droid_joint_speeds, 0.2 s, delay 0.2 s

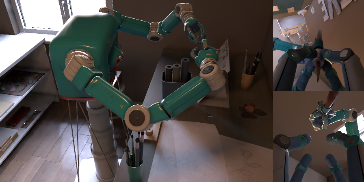R joints 54 42 -14 77 132 -74 -154, 530 -163 544, -2 100 0, -99 -2 -12, 36, tips 0 -25 123, 25 0 123, 0 25 123, -25 0 123. L joints 62 25 -21 95 -105 65 103, 538 -10 514, 32 -88 -34, 81 44 -39, 11, tips 0 12 122, 12 0 122, 0 -12 123, -12 0 122. Torso joints 544. Base. Camera 352 -1133 1031, -9 81 -59, 100 8 -4

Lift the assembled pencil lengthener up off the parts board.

[0.02, -0.06, -0.10, 0.11, -0.07, 0.19, 0.20, 0.71, 0.000, 0.000, 0.000, 0.000, 0.000, 0.000, 0.000, 0.000, 0.000, 0.000, 0.000, 0.000, -0.11, -0.22, 0.46, -0.48, 0.85, 0.31, 1.02, 1.00, 0.000, 0.000, 0.000, 0.000, 0.000, 0.000, 0.000, 0.000, 0.000, 0.000, 0.000, 0.000, 0.004, 0.000, 0.000, 0.00]
